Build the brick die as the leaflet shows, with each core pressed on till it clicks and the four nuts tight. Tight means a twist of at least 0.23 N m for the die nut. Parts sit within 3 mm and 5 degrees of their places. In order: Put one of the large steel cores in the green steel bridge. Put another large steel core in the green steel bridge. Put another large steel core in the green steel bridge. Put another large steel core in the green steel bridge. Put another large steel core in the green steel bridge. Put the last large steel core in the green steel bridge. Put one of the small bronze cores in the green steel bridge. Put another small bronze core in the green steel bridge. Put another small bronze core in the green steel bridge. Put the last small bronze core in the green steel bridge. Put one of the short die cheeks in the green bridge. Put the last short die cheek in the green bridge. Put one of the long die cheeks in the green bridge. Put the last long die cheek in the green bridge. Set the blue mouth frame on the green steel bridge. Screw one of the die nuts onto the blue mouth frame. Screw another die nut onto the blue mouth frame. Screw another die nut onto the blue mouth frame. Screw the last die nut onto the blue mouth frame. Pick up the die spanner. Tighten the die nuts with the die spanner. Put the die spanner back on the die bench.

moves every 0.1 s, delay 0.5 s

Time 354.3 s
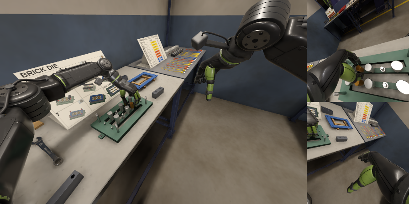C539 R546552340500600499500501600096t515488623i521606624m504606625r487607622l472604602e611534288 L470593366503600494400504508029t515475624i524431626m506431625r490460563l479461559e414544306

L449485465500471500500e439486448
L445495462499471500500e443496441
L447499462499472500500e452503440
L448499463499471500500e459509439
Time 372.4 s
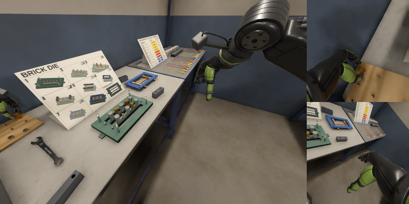C539 R546552340500600500500500600096t515488623i521606624m504606625r487607622l472604602e612534288 L322599352494600504544506410030t515476624i524431625m507431625r490460566l478461560e372548262

Lt500495500i500505500m500504500
hold
Lt500495500i500505500m500504500
Lt500495500i500505500m500504500
Lt500496500i500505500m500504500
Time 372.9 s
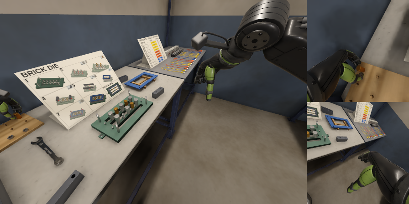C539 R546552340500600500500500600096t515488623i521606624m504606625r487607622l472604602e612534288 L322599352494600504544506410030t515476624i524431625m507431625r490460566l478461560e372548262

Lt500495500i500506500m500504500
Lt499500500i500501500m500504501
Lm500505500
Lt501491497i499505498m500502498r500500499l501500499
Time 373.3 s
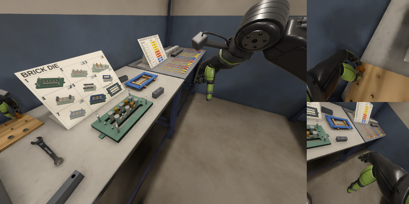C539 R546552340500600500500500600096t515488623i521606624m504606625r487607622l472604602e612534288 L322599352494600504544506410018t515470625i524437626m506436625r490460566l478461560e372548262

Lt502483495i498509497m499504497r500500497l501499497
Lt502483495
Lm500506498r500500497l501500497
L501497499t502486496r500500497l501500498
